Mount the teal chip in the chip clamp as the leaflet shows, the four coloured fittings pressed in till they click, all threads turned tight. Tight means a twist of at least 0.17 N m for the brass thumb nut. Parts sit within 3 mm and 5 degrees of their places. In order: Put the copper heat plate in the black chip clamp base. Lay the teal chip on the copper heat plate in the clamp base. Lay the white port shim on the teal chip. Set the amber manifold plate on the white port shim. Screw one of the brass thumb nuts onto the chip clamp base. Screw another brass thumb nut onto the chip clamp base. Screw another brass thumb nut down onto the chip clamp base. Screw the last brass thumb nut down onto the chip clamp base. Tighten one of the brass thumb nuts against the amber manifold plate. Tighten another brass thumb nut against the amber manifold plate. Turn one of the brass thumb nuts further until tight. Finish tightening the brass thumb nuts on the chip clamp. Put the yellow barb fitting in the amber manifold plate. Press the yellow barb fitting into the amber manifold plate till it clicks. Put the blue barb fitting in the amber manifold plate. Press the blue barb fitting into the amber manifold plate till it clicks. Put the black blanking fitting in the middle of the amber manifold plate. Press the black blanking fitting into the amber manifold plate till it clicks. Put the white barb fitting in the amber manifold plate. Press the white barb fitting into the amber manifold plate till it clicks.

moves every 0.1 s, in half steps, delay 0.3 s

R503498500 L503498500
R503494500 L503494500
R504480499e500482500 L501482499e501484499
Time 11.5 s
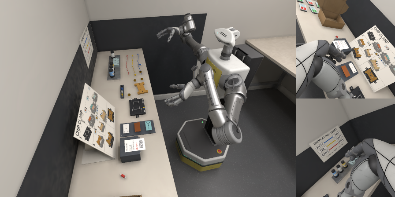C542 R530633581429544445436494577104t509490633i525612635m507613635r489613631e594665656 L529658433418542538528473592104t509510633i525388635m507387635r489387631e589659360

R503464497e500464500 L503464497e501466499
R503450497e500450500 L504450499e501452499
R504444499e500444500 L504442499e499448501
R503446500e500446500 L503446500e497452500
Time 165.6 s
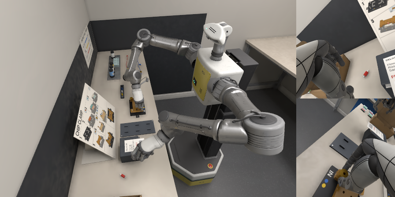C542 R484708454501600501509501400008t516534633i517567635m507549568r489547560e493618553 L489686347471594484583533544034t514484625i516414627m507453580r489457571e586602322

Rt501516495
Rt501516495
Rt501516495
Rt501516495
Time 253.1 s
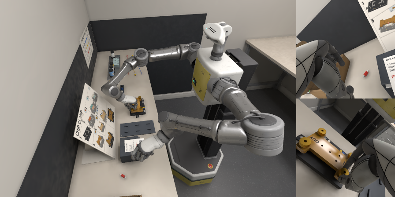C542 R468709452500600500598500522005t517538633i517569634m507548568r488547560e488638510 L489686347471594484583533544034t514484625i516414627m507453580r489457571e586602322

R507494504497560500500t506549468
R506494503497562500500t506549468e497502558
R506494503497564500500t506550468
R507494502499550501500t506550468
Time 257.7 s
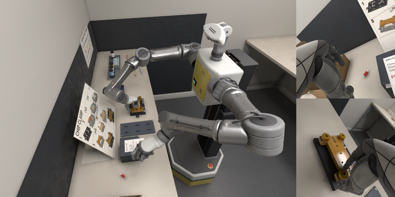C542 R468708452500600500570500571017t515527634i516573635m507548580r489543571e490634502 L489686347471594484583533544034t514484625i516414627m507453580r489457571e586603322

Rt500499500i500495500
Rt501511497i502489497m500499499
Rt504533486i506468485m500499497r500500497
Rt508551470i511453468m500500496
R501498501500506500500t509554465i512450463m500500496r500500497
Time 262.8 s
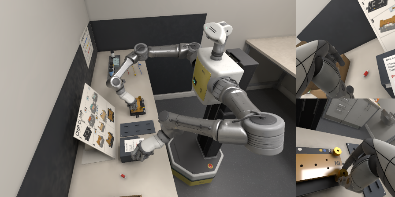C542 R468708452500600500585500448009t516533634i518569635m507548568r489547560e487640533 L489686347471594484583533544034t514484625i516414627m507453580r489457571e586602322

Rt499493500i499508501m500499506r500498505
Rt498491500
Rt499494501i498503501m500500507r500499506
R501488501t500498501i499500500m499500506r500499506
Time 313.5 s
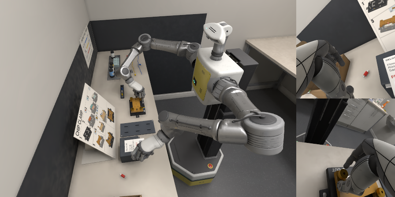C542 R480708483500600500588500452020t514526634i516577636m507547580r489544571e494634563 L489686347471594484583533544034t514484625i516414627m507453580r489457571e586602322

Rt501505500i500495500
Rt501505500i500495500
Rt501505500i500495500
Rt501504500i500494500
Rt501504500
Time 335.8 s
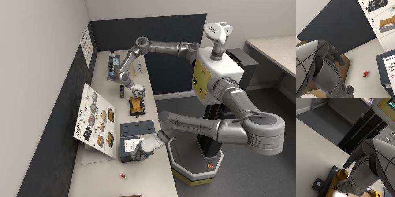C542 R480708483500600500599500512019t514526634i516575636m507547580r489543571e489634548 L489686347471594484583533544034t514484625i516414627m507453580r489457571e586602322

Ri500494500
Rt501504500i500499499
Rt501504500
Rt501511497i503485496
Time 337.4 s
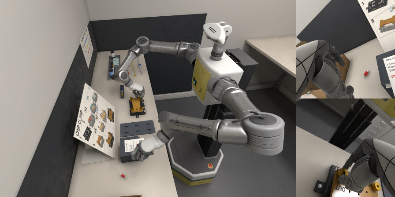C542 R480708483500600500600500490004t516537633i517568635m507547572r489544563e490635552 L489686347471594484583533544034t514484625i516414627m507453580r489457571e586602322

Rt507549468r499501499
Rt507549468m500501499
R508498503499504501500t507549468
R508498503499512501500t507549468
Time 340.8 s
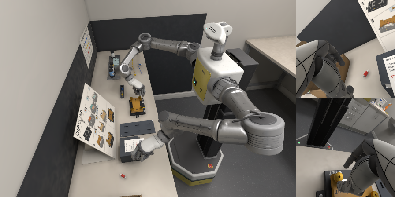C542 R480702483500600500590500456020t514526634i517577635m507547580r489544571e494633563 L489686347471594484583533544034t514484625i516414627m507453580r489457571e586602322

R501506501500440500500
R503508500500444500500
R503520500500460500500
R503530503500478500500
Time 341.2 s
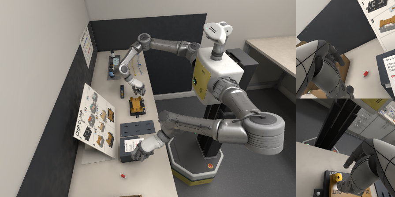C542 R480701483500600500596500471020t514526634i517577635m507547580r489544571e492632558 L489686347471594484583533544034t514484625i516414627m507453580r489457571e586602322

R501530504
R503524503501498501500
R501512501
hold
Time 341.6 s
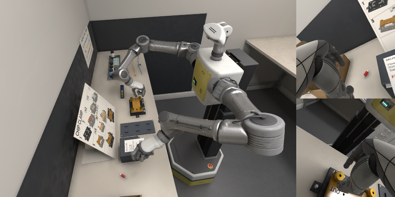C542 R480705483500600499600500506020t514526634i517577635m507547580r489544571e490633551 L489686347471594484583533544034t514484625i516414627m507453580r489457571e586602322

hold
R503498503
hold
hold
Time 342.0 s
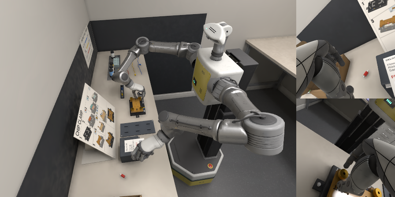C542 R480708483500600500600500507020t514526634i517577635m507547580r489544571e490635550 L489686347471594484583533544034t514484625i516414627m507453580r489457571e586602322

R503500503
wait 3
Rt501503500i500498500
Rt501505500i500497500
Ri500497500
Rt501504500i500496500
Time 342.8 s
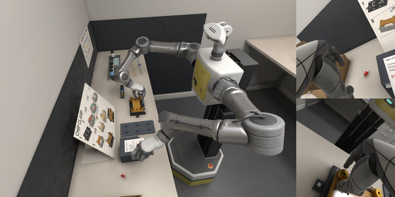C542 R480708483500600500600500507020t514526634i517577635m507547580r489544571e490635550 L489686347471594484583533544034t514484625i516414627m507453580r489457571e586602322

Rt501504500
Ri500496500
Rt501503500i500496500
Rt500498500i500496500
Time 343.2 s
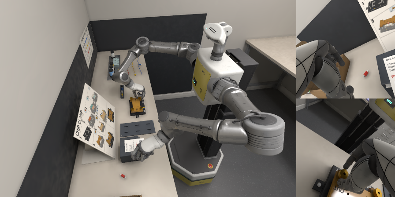C542 R480708483500600500600500507014t515531634i517574635m507547580r489544571e490635550 L489686347471594484583533544034t514484625i516414627m507453580r489457571e586602322

Ri500496500
Ri500496500
Rt501512497i501490497
Rt504535487i505469486m500500498r500500497
Rt507551472i510454470m500500496
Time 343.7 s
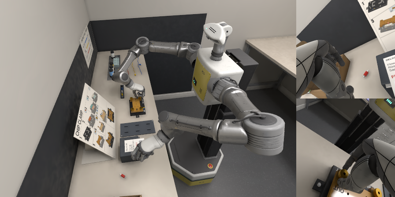C542 R480708483500600500600500507011t515531634i517569636m507547580r489544571e490635550 L489686347471594484583533544034t514484625i516414627m507453580r489457571e586602322

Rt508554466i511450464r500500497
R503498503500504500500t509554465i511449463m500500497r500500497
R504498502500514500500t508552466m500500497r500500497
R506496503500524500500t508550467i512447463m500500497r500500497
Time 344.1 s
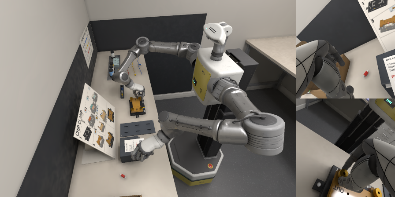C542 R480709483500600500600500506005t516535634i518567635m507547577r489544568e490635550 L489686347471594484583533544034t514484625i516414627m507453580r489457571e586602322

R507496502499532499500t507549468m500500497r500501497
R507496502499538499500t507549468m500500497r500501497
R506496503500540500500t507550468m500500497r500501497
R506496503500532500500t507550467i511447464m500500497
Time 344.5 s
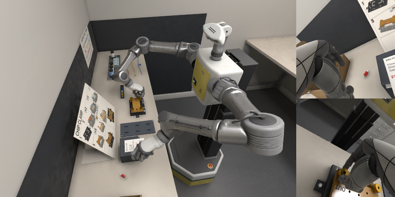C542 R480709483500600500600500495004t517538633i517569634m507547573r489544565e490635552 L489686347471594484583533544034t514484625i516414627m507453580r489457571e586603322

R506496503500518500500t508550467m500501498r500501498
Rt508550467m500501498
Rt508550467m500501499r500502499
Rt508550467m500501499
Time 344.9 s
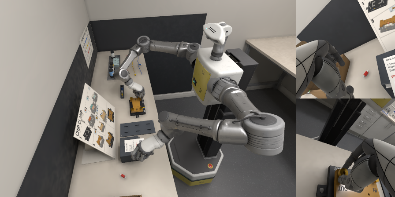C542 R480709483500600500596500473005t516537633i518569634m507547569r489545562e492636557 L489686347471594484583533544034t514484625i516414627m507453580r489457571e587603322

R506498503497508500500t508550467
R506498503497518500500t508550467
R506498503500528500500t508550467
R506498503501534499500t508551467
R506498503500530500500t508551467
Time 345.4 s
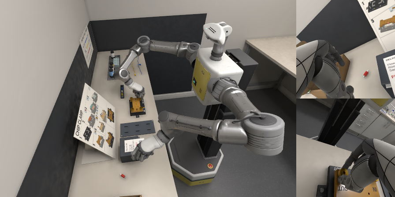C542 R480709483500600500596500471006t516537633i518569634m507549568r489547560e492636558 L489686347471594484583533544034t514484625i516414627m507453580r489457571e586603322

Rt508551467
Rt508551467
R507498502t508551467
Rt508551467
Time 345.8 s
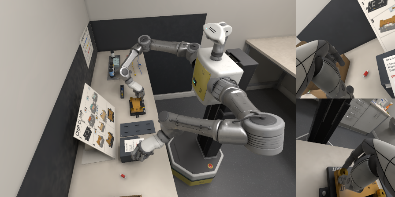C542 R480709483500600500589500455006t516537633i519569634m507549568r489547560e494636563 L489686347471594484583533544034t514484625i516414627m507453580r489457571e586603322

R507498502500510500500t508551467
R507498502500520500500t508551467
R506498503500528500500t508551467
R508498506500534497500t508551466i511447465
R511496509499528499500t508550466i512448466
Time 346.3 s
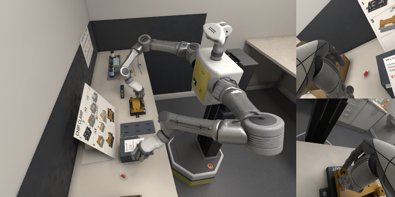C542 R480709483499600500587500451006t516537633i519569634m507549568r489547560e494636564 L489686347471594484583533544034t514484625i516414627m507453580r489457571e586603322

R512498508499516499500t508550466
Rt508550466
Rt508550466
Rt508550466
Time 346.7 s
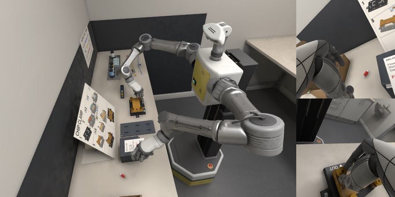C542 R479709482500600499576500435004t517539633i517568634m507549568r489547560e496636568 L488686347471594484583533544034t514484625i516414627m507453580r489457571e587603322

R512498508t503529487i505470488
R511498506t500499500i500499500
R507498504i499501500
R503498506
Rt501502499i500501500
R499500501i500501500
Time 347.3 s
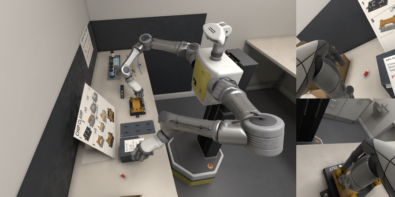C542 R479708482500600499576500434006t516536634i518568634m507549568r489547560e497636568 L489686347471594484583533544034t514484625i516414627m507453580r489457571e587603322

R500500500t499498499i500504500m500500501
Rt499492500i500509500m500499506r500498505
R503496503t498488501i500509501m500498508r500499505
R503492503t499492501i500505501m500498508r500499506
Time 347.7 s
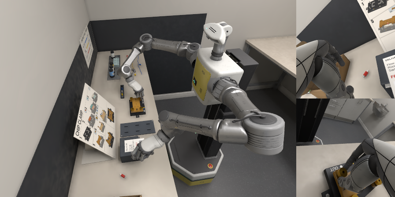C542 R479708483500600500575499434009t516535633i516571634m507549568r489547560e497636568 L489686348471594484583533544034t514484625i516414627m507453580r489457571e586602322

R506486503t500497501i500501501m500500506r500499505
R508480503i500498500m500500504r500498505
R507476504t500501500r500498504
R506474503i500497500
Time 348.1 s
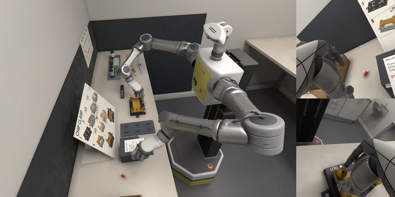C542 R479708483500600500575499434022t515526634i516580635m507547574r489546565e497636568 L489686347471594484583533544034t514484625i516414627m507453580r489457571e586603322

R506480503i500497500m500500501
hold
hold
R501498501
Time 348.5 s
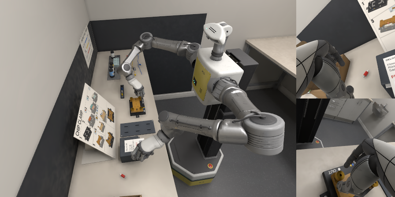C542 R480704483500600500575500434021t514525634i516578635m507547579r489543571e497633569 L489686347471594484583533544034t514484625i516414627m507453580r489457571e586603322

hold
R501492501
R501482501
R501468501e500478497
R503458503
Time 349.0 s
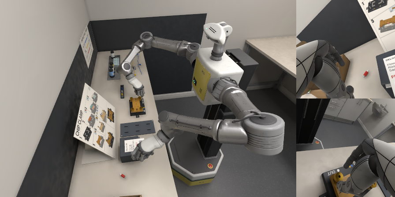C542 R480702483500600500575499434020t514525634i516577635m507546580r489543571e497633570 L489686347471594484583533544034t514484625i516414627m507453580r489457571e586602322

R503458503
R503468500
R501480501
hold
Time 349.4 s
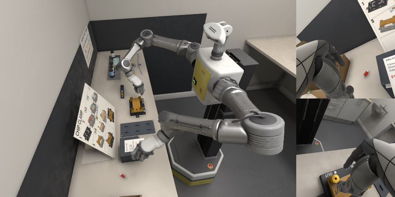C542 R480696483500600500575500434020t514525634i516577635m507546580r489543571e498629570 L489686347471594484583533544034t514484625i516414627m507453580r489457571e586602322

hold
hold
Rt500499500i500501500m500501501
Rt498492501i501510502m499501512
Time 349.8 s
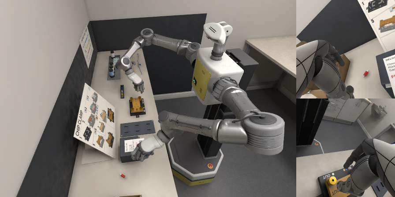C542 R480692483500600500575499434020t514525634i516577635m507546580r489543571e498627570 L489686347471594484583533544034t514484625i516414627m507453580r489457571e586602322

Rt496479502i504522502m498512534
Rt495470500i506526501m497543550
Rt496473498i506523498m499556541
Ri506514497m502548519
Rm503529503
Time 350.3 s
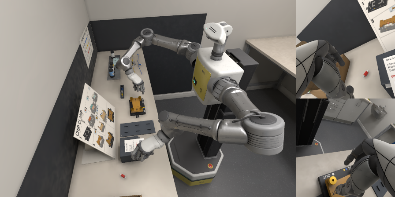C542 R480692483500600500575499434045t512511636i519593638m506552605r489543571e498627570 L489686347471594484583533544034t514484625i516414627m507453580r489457571e586602322

Ri502503499
hold
R496498504501506501500t501506501i500501500m500494500
R487500509500518503500t502510501i500496500m500490500
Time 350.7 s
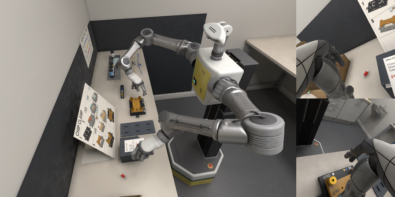C542 R480692483500600500575499434103t509490633i525608636m507610636r489543571e498627570 L489686347471594484583533544034t514484625i516414627m507453580r489457571e586602322

R467502520500540503500t502512501i500493500m500489500
R446504533497566503500t502511500i500491499m500490500
R428506543496586504500t502511500i500491499m500490500
R418512547496596504500t502511500i500491500m500489500
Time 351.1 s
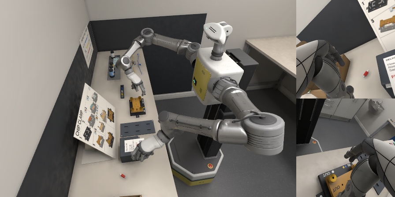C542 R478693484499600500569501428092t510498634i525606636m507605636r489543571e499626571 L489686347471594484583533544034t514484625i516414627m507453580r489457571e586602322

R415516546497600503500t502511500i500490500m500489500
R413520545497600500500t502511500i500490500m500489500
R422520540499590499500t502509500i500489500m500489500
R434520534499576499500t501509500i500489500m500489500
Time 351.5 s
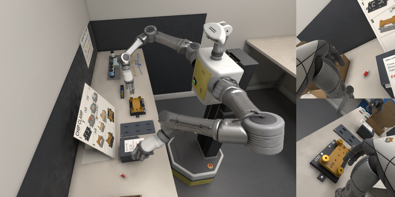C542 R462695492498600500515500401065t512512634i525594636m507591636r489543571e506625582 L489686348471594484583533544034t514484625i516414627m507453580r489457571e586602322

R451514527500558500500t501508501i500489500
R468508519500540500500t501507501i500494500m500494500
R484502509500522500500t500502500i500495500m500496500
Rt500501499i500498499m500498499
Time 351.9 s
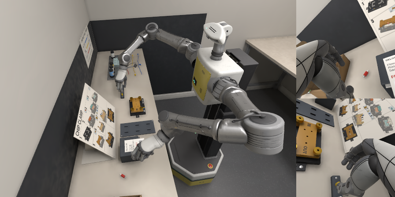C542 R447700499500600500456500410039t514523634i525580636m507577636r489543571e509621584 L489686347471594484583533544034t514484625i516414627m507453580r489457571e586602322

Rt501508498i500495499m500495498r500500499
R501500501t500501500i500499500m500499500r500500501
Rt500504499i500499500m500498500r500501500
R503508500t499497501i500500501m500502501r500500501
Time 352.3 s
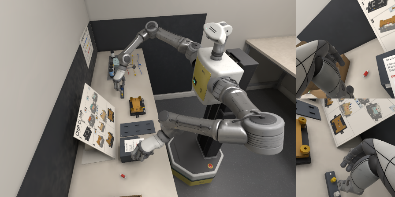C542 R443700501500600500444500417029t515528634i525574635m507573635r489543571e508617583 L489686347471594484583533544034t514484625i516414627m507453580r489457571e586602322

R503524500
R503544500
R501556501
R501554501
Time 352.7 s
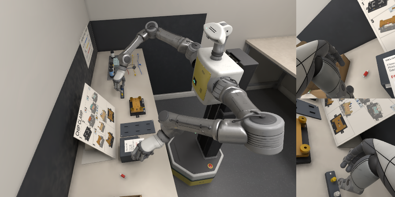C542 R443702501500600500444500417025t515531634i525572636m507571635r489544571e508618583 L489686347471594484583533544034t514484625i516414627m507453580r489457571e586602322

R503538500
R503520500
hold
hold
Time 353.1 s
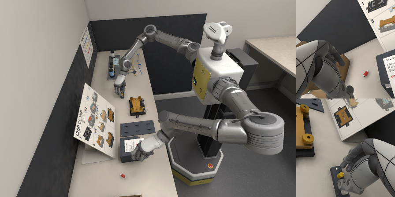C542 R443713501500600500445500417027t515529635i525572636m507572635r489543572e506624582 L489686347471594484583533544034t514484625i516414627m507453580r489457571e586602322

hold
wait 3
R501496499
hold
R503498500
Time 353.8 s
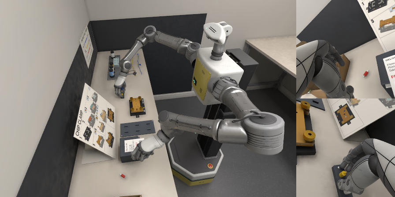C542 R443714501500600500444500417027t515529635i525572636m507572635r489543572e506625582 L489686347471594484583533544034t514484625i516414627m507453580r489457571e586602322

hold
Rt501503500i500497500m500498500
Rt501506500i500493500m500495500
Rt501506500m500495500
Rt501505500i500493500m500495500
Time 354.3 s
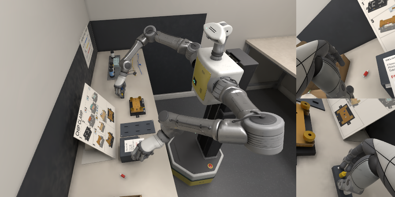C542 R443714501500600500445500417027t515529635i525572636m507572635r489543572e505625581 L489686347471594484583533544034t514484625i516414627m507453580r489457571e586602322

Rt501505500i500493500m500495500
Rt501505500i500493500m500495500
Rt501505500i500493499m500495500
Rt501505500i500494499m500495500
